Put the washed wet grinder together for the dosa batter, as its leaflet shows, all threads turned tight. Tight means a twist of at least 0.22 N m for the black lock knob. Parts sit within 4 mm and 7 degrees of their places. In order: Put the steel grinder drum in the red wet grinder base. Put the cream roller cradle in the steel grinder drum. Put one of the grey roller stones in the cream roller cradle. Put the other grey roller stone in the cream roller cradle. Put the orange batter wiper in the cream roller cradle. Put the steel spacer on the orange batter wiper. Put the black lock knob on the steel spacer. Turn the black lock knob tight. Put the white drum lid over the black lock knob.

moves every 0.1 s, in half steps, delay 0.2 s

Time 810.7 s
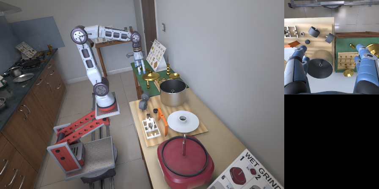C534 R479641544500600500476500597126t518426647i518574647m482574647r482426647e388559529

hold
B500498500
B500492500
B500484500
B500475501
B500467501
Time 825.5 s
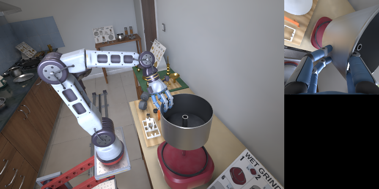C534 R515630401531590468562456435000t519496645i518508646m482507646r482493646e404561397

hold
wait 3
R496492499
hold
hold
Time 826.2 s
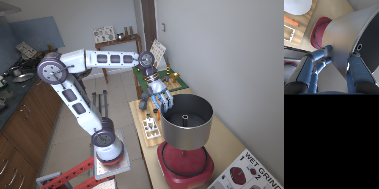C534 R515630401531589467561455435000t519496645i518508646m482507646r482493646e404561397

hold
R497492497489500491500
R496494495
R496496493487502491500
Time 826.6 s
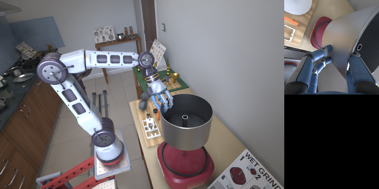C534 R514631401531589467561455435000t519496645i518508646m482507646r482493646e404561397

R496500493
R496504495487500491500
R497506497
R498506499
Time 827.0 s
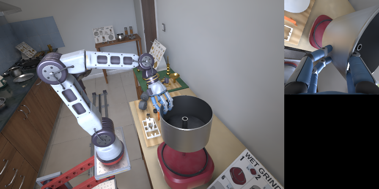C534 R514632399531588465561453436000t519496645i518508646m482507646r482493646e404561397

R496506499
R496508499
R498508501
R498506501
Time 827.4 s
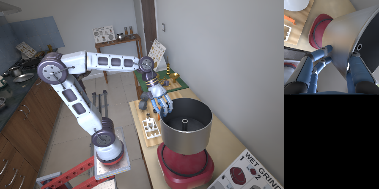C534 R514635399532588465561453437000t519496645i518508646m482507646r482493646e404561397

R498504501
R498504501
R498502501
hold
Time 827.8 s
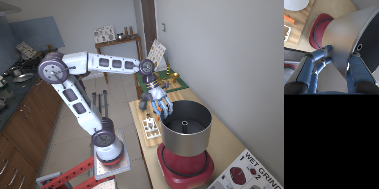C534 R514639399532588465561452436000t519496645i518508646m482507646r482493646e405561397

hold
hold
R496498499
R496508499
R498522501
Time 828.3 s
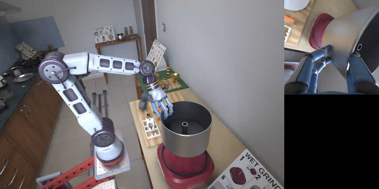C534 R514641399532588465561452437000t519496645i518508646m482507646r482493646e405561397

R498534501
R498544501
R496550501
R496552501
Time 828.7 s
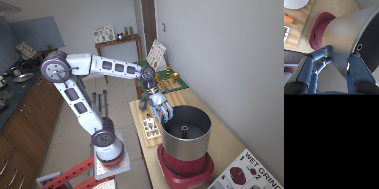C534 R514648399532588464561452437000t519496645i518508646m482507646r482493646e407561398

R496550501
R496550501
R496548501
R496542501
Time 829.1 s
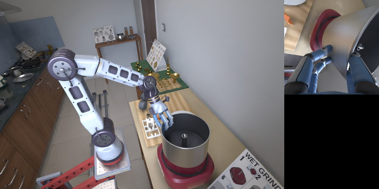C534 R514660399532588464561452436000t519496645i518508646m482507646r482493646e414560399

R496534501
R496522501
R494514502
R496504501492500494500
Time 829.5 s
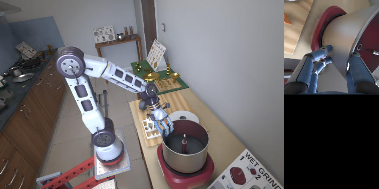C534 R514673399532588464561452437000t519496645i518508646m482507646r482493646e421559402

R496496501494500495500
R496494499496500495500
R498494499497500497500
R498496499499500496500
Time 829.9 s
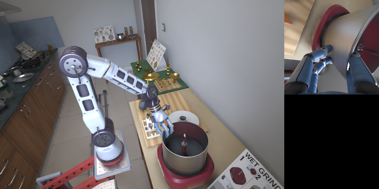C534 R514675399531589466561454436000t519496644i518508646m482507646r482493646e424559402

R498496499499500496500
R498498501499500498500
R498498501499500498500
R499498498499500496500
